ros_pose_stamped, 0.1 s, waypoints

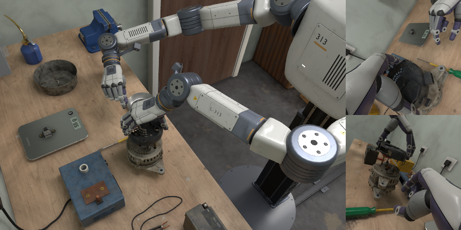R 573 -378 137, 0 55 -84, 47 74 48, 20, tips 15 23 125, 15 72 126, 6 43 74, -10 40 66, -22 39 59. L 582 -204 203, 0 0 -100, -84 54 0, 96, tips 14 15 122, 21 -107 123, 4 -106 125, -13 -102 122, -28 -99 105. Base. Camera 833 280 914, -38 -52 -77, -85 53 6
right_pose: {position: {x: 0.5733, y: -0.3780, z: 0.1371}, orientation: {x: -0.232, y: -0.930, z: -0.276, w: 0.069}}
right_gripper: {position: 0.0199}
right_thumb: {thumb_x: 0.0150, thumb_y: 0.0225, thumb_z: 0.1247}
right_index: {index_x: 0.0149, index_y: 0.0716, index_z: 0.1257}
right_middle: {middle_x: 0.0061, middle_y: 0.0433, middle_z: 0.0743}
right_ring: {ring_x: -0.0099, ring_y: 0.0403, ring_z: 0.0658}
right_little: {little_x: -0.0216, little_y: 0.0389, little_z: 0.0592}
left_pose: {position: {x: 0.5825, y: -0.2040, z: 0.2034}, orientation: {x: 0.480, y: -0.878, z: 0.000, w: 0.002}}
left_gripper: {position: 0.0960}
left_thumb: {thumb_x: 0.0144, thumb_y: 0.0152, thumb_z: 0.1217}
left_index: {index_x: 0.0210, index_y: -0.1066, index_z: 0.1232}
left_middle: {middle_x: 0.0039, middle_y: -0.1059, middle_z: 0.1249}
left_ring: {ring_x: -0.0127, ring_y: -0.1018, ring_z: 0.1216}
left_little: {little_x: -0.0278, little_y: -0.0993, little_z: 0.1050}
base: {forward: 0.0000, left: 0.0000, turn_left: 0.000}

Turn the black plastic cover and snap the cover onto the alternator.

right_pose: {position: {x: 0.5735, y: -0.3789, z: 0.1365}, orientation: {x: -0.232, y: -0.930, z: -0.276, w: 0.069}}
right_gripper: {position: 0.0207}
right_thumb: {thumb_x: 0.0148, thumb_y: 0.0217, thumb_z: 0.1240}
right_index: {index_x: 0.0147, index_y: 0.0707, index_z: 0.1249}
right_middle: {middle_x: 0.0060, middle_y: 0.0434, middle_z: 0.0744}
right_ring: {ring_x: -0.0100, ring_y: 0.0404, ring_z: 0.0648}
right_little: {little_x: -0.0211, little_y: 0.0398, little_z: 0.0584}
left_pose: {position: {x: 0.5867, y: -0.2067, z: 0.1934}, orientation: {x: 0.480, y: -0.877, z: 0.001, w: 0.002}}
left_gripper: {position: 0.0915}
left_thumb: {thumb_x: 0.0133, thumb_y: -0.0138, thumb_z: 0.1268}
left_index: {index_x: 0.0205, index_y: -0.0914, index_z: 0.1269}
left_middle: {middle_x: 0.0045, middle_y: -0.0940, middle_z: 0.1258}
left_ring: {ring_x: -0.0127, ring_y: -0.0969, ring_z: 0.1224}
left_little: {little_x: -0.0274, little_y: -0.1004, little_z: 0.1044}
base: {forward: -0.0005, left: 0.0000, turn_left: 0.000}
